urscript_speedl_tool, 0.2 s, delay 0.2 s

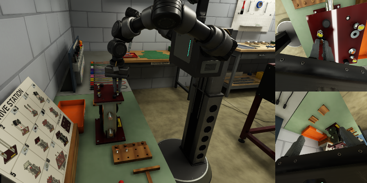R -107 272 1297, -15 88 -45, 95 0 -31, 100. L -87 367 776, 0 100 0, -98 0 18, 12. Camera 1394, 2 43 90, 100 -4 0

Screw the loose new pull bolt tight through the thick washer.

speedl(in_tool([0.000, 0.000, 0.000, 0.00, 0.00, 0.00]), a=5) # right
rq_move(24) # right
speedl(in_tool([-0.002, -0.006, -0.005, 0.00, 0.00, 0.68]), a=5) # left
rq_move(193) # left
